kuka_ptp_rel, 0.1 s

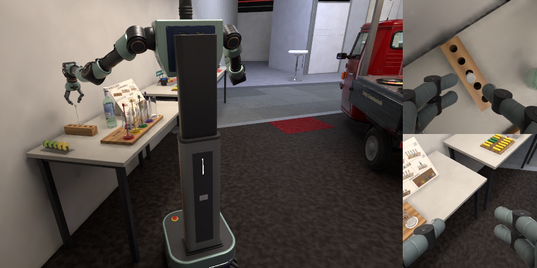R joints 31 24 127 34 -103 99, 580 -259 1298, 75 18 -64, 23 -97 0, 57, tips 0 -38 145, 12 37 146, -12 36 146. L joints 36 46 52 37 -78 87, 566 660 1040, 28 13 -95, 41 -91 0, 28, tips 0 23 146, 12 -22 147, -12 -22 147. Torso joints 867. Base. Camera -1189 306 1430, 89 -26 -38, -29 -96 -2

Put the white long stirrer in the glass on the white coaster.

R: PTP_REL {A1 -0.02, A2 0.04, A3 0.07, A4 0.04, A5 -0.01, A6 0.05}
R: GRIP(57.6)
L: PTP_REL {A1 0.91, A2 -0.71, A3 -2.15, A4 -0.72, A5 1.25, A6 -0.90}
L: GRIP(19.2)
L: SET_thumb({thumb_x 0.0, thumb_y -3.0, thumb_z 0.0})
L: SET_index({index_x 0.0, index_y 3.0, index_z 0.0})
L: SET_middle({middle_x 0.0, middle_y 2.5, middle_z 0.0})
